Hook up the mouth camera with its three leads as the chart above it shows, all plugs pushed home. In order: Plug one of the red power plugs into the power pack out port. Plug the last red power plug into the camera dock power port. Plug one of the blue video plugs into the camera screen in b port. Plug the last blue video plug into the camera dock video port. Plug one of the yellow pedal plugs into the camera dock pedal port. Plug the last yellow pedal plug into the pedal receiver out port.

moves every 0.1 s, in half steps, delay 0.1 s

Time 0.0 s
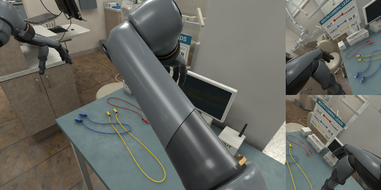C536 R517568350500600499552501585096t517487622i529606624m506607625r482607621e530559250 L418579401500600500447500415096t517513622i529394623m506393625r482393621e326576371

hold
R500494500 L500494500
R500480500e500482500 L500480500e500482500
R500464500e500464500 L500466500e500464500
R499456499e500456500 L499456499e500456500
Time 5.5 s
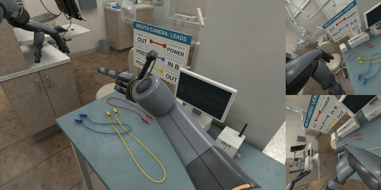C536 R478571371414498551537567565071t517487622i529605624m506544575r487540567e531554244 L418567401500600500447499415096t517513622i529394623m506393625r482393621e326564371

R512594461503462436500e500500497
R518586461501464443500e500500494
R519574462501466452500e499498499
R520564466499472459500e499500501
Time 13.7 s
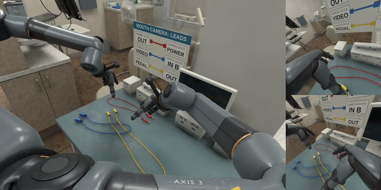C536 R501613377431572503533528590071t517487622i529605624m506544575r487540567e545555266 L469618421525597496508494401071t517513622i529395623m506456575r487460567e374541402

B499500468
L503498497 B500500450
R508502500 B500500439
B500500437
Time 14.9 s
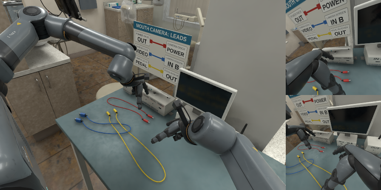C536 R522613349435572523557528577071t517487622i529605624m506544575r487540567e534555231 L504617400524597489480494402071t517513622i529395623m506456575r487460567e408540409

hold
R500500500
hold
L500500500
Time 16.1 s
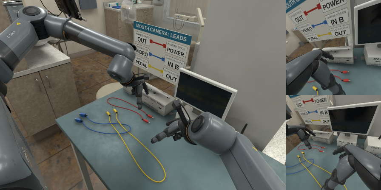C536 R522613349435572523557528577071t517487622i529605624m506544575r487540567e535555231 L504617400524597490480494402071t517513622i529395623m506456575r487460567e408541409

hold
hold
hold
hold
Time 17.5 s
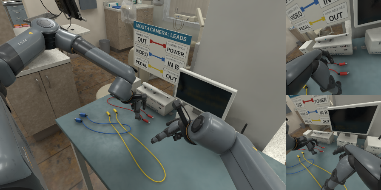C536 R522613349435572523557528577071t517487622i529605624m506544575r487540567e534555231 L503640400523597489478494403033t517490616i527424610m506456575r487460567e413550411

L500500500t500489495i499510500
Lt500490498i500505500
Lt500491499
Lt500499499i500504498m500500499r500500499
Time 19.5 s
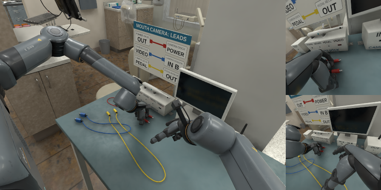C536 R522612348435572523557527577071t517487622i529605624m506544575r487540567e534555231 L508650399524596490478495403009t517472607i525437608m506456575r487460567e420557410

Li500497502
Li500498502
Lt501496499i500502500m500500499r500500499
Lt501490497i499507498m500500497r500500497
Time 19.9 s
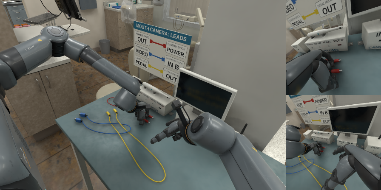C536 R522612348435572523557528577071t517487622i529605624m506544575r487540567e535555231 L508650399525596490478496403009t517472607i525437608m506456575r487460567e420557410

Lt502485494i499511495
Lt501486494i499510495m500500497r500500497
Lt501491497i499508497m500500497r500500497
Lt501496500i500504499m500500497r500500497
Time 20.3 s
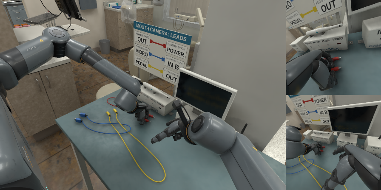C536 R522613349435572522557528577071t517487622i529605624m506544575r487540567e534555231 L508652399524597489478494403000t517465605i525442606m506456572r487460564e421558410

Lt501499500i500503499m500500497r500500497
Lt501501500i500501499m500500497r500500497
L500502500t501502501i500500499m500500497
Li500499500m500500497r500499498
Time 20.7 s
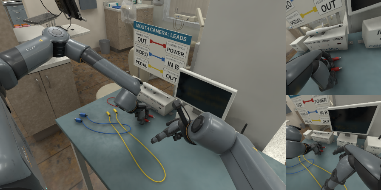C536 R522613349435572523557528577071t517487622i529605624m506544575r487540567e534555231 L508651399523597489478494403000t517465606i525442607m506456568r487460560e421558410

Lt501499500i500501500m500500499r500498500
Lt501493497i500506498r500499500
L500502500t501488494i499510494r500499500
L500504500t501491496i499508496m500499499r500499498
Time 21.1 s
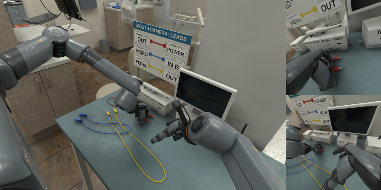C536 R522613349435572523557528577071t517487622i529605624m506544575r487540567e534555231 L508651399523597489478494403000t518465606i525443607m506456566r487458559e421558410

Lt501490496i499510495m500499498
Lt502489496i499511495
Lt502488495i499512494
L500504500t503488495
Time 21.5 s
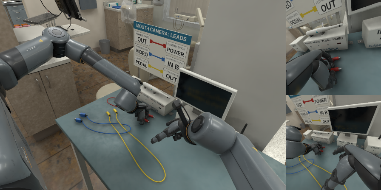C536 R522613348435572523557528577071t517487622i529605624m506544575r487540567e534555231 L508652399523597489478494403000t517464606i525443607m506455564r486457557e421558410

hold
hold
L500490500
L498478501
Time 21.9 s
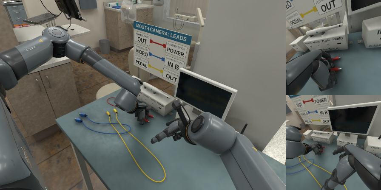C536 R522613349435572523557528577071t517487622i529605624m506544575r487540567e535555231 L508651399523597489478494403000t517464606i525443608m506455564r486457557e421558410

L495460506500498500500
L489446511500496500500
L474442525500486500500
L461446538500474500500
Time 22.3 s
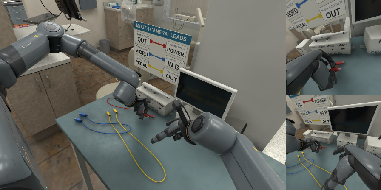C536 R522613349435572523557528577071t517487622i529605624m506544575r487540567e534555231 L506642401524597489481494402000t517463606i525443608m506455564r486457557e417553410

L454458548500462503500
L452468552500454503500
L454478551498450501500
L454488548498448501500
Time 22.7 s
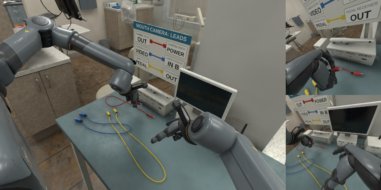C536 R522613349435572523557528577071t517487622i529605624m506544575r487540567e534555231 L496633412525597497511494401000t517463606i525443608m506455564r486457557e409549411

L455494547500446503500
L457498546500446503500
L457500546500446503500i499512492r500500499
L457502546500446503500
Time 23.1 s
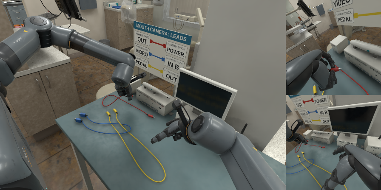C536 R522613349435572523557528577071t517487622i529605624m506544575r487540567e534555231 L486632423524597506549494413000t517463606i525443608m506455564r486457557e407549412

L457504549501446502500e503504500
L454506551501448502500
L450510554498452501500
L449516555498456501500
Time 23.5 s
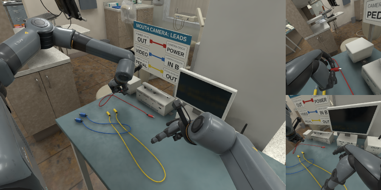C536 R522613349435572523557528577071t517487622i529605624m506544575r487540567e534555231 L477633432519597514577494436000t517464606i525443608m506455564r486457556e407550412

L452524552498466501500
L460532543500480500500
L477536526501490502500
L492536509
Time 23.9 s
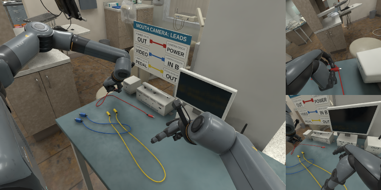C536 R522613349435572523557528577071t517487622i529605624m506544575r487540567e534555231 L466639444514597518591494459000t517464606i525443608m506455564r486457556e404554413

L501522502
hold
hold
hold
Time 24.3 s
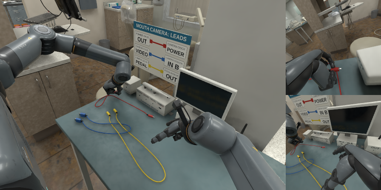C536 R522613349435572523557528577071t517487622i529605624m506544575r487540567e534555231 L466643445513597518591495459000t517464606i525443608m506455564r486457556e405557413

hold
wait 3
L521500517
L538500533500502500500t504489495i499513491
L540500535
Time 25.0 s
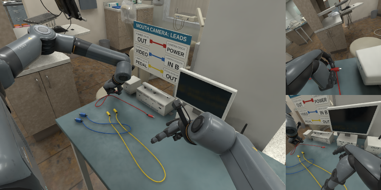C536 R522612349435572523557528577071t517487622i529605624m506544575r487540567e535555231 L468643446513597518591495459000t517464606i525443608m506455564r486457556e407557413

L533498530500502500500
L522498521
L514500515
L509500511
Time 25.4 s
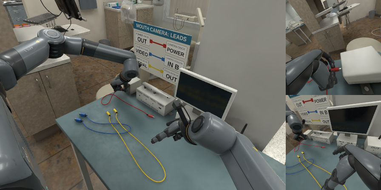C536 R522613349435572523557528577071t517487622i529605624m506544575r487540567e534555231 L475643453513598517591495458000t517464606i525443608m506455564r486457556e414560412

L507500509
hold
hold
hold
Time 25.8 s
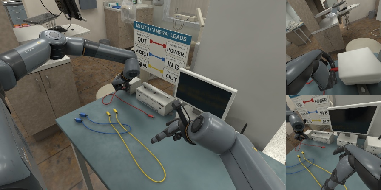C536 R522612348435572523557528577071t517487622i529605624m506544575r487540567e534555231 L476643454513598517591495458000t517464606i525443608m506455564r486457556e416561411

hold
hold
Lt505486494i499515489
Lt505484492i499517487
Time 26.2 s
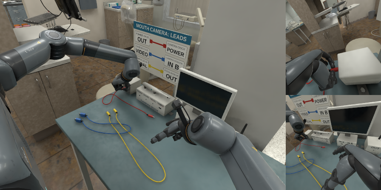C536 R522612348435572523557528577071t517487622i529605624m506544575r487540567e534555231 L476643455513598518591495458000t517464606i525443608m506455564r486457556e416561411

Lt505483492
L505500504
L506500505
L509500505500498500500
L511500507500496500500
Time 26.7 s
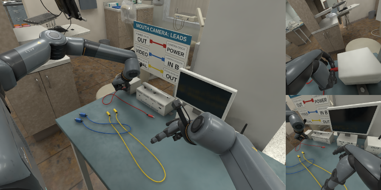C536 R522612348435572523557528577071t517487622i529605624m506544575r487540567e534555231 L476643455513598518591495458000t516463606i525443608m506455564r486457556e416561411

L512502506500494500500
L513500507500494500500
L515498509500496500500
L516498511500496500500
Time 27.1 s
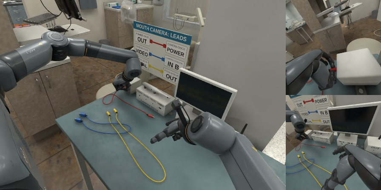C536 R522612348435572523557528577071t517487622i529605624m506544575r487540567e535555231 L477643455512598518592496462000t516462606i525443608m506455564r486457556e419562411

L517498509502496499500
R504502502 L520498510502496499500
L520500510499496498500t506485491i499516489
L518502507499496498500
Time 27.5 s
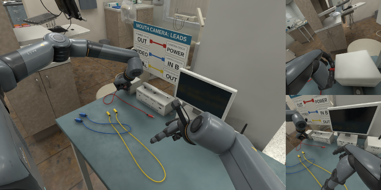C536 R522612348435572523557528577071t517487622i529605624m506544575r487540567e534555231 L478643456511597519594496466000t514461606i525443608m506455564r486457556e421563410

L520502507500498500500
L520500507500498500500
hold
L516498508502506499500
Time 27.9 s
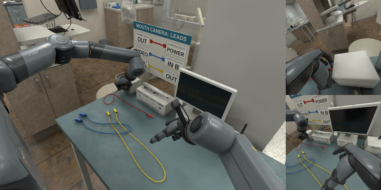C536 R521612348435572523557527577071t517487622i529605624m506544575r487540567e534555231 L479643457510598519595496469000t512460605i525442608m506455564r486457556e423564409

L513498507500512500500
L509498505499512498500
L507498502499508498500
L503498500500506500500
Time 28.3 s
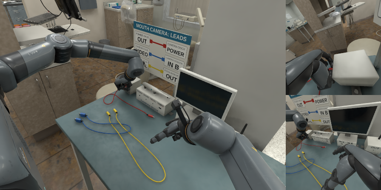C536 R522612348435572523557528577071t517487622i529605624m506544575r487540567e534555231 L479643457512598519593496464000t512459605i525442608m506455564r486457556e421563410

L500498497500506500500
L500498497
R501500502 L500498497500502500500
R498500501
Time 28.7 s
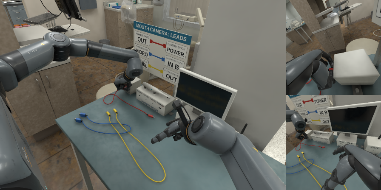C536 R522612348435572523557528577071t517487622i529605624m506544575r487540567e534555231 L479643457512598518592496461000t513460605i525442608m506455564r486457556e420562411

L502498499
R500500500 Lt505489494i499513492
Lt502496498i500505498
Lt500501500i500499500
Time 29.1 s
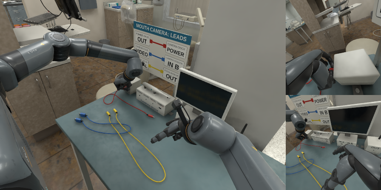C536 R522613349435572523557528577071t517487622i529605624m506544575r487540567e535555231 L479643456513598518592496461000t513460605i525442608m506455564r486457556e419562411

Lt500501500
Lt500502500i500498500
R500500497 L502502499t500502500i500498500
Lt501508502i501495500m500500502r500501502
Lt503508501i501494500m500501505r500501505
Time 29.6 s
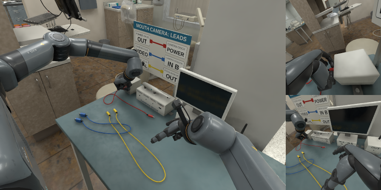C536 R522613349435572523557528577071t517487622i529605624m506544575r487540567e534555231 L479643456513598518592496461000t513463605i525439608m506455564r486457556e419562411

R500500500 L500500500t503507501m500502507r500502508
Li500499501m500501507
Lt502502501m500500506r500501505
Li500502500r500500503
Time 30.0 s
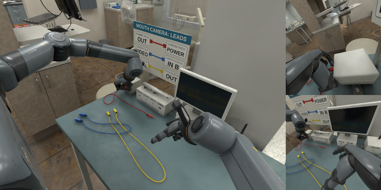C536 R522613349435572523557528577071t517487622i529605624m506544575r487540567e534555231 L479643456512598518592496461009t516471607i526434608m506457570r487459562e420562410

L499496498r500500502
L495486496m500500501
L493472491
L500458474
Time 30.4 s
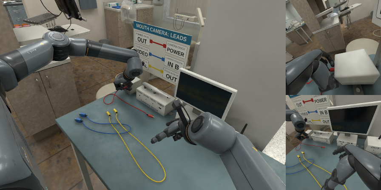C536 R522613349435572523557528577071t517487622i529605624m506544575r487540567e534555231 L478642456512598518592496461009t517472608i526436609m506456574r487460566e419561411

L510452457500502500500
L527464444500510500500
L541480438500520500500
L545492437500534500500
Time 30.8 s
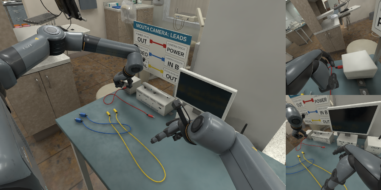C536 R522613349435572522557528577071t517487622i529605624m506544575r487540567e535555231 L481633448514597518590495458009t517472608i526436609m506456575r487460566e417556411

L542496443500544500500
L536496449502548499500
L533496452502552499500e493478498
L533500454500554500500
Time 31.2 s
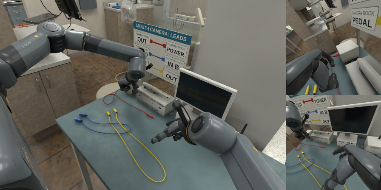C536 R522613349435572522557528577071t517487622i529605624m506544575r487540567e534555231 L489632436518597514576495436009t517472608i526436609m506456575r487460566e418553410

L533500457499552498500
L533500457500552497500
L531500456500552497500
L535502453500552497500
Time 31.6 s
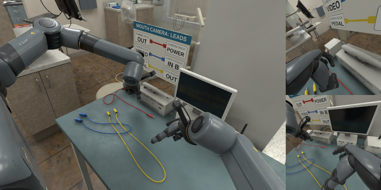C536 R522613349435572523557528577071t517487622i529605624m506544575r487540567e534555231 L498632424524597505540495409009t517472608i526436609m506456575r487460566e416550410

L538504451500552497500
L540512447500544500500
L536520452500534500500
L527536466499522498500
